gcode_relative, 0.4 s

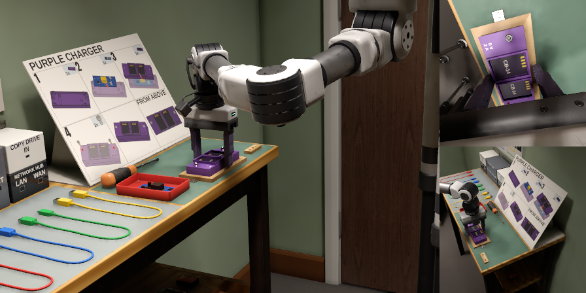R 603 -8 26, 0 0 -100, 95 -32 0, 68. Camera 292 1515 518, 18 -94 -29, -98 -18 -5

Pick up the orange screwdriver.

G91 G1 X6.9 Y4.4 Z35.5 A1.1 B-0.7 C-6.3 S67.6
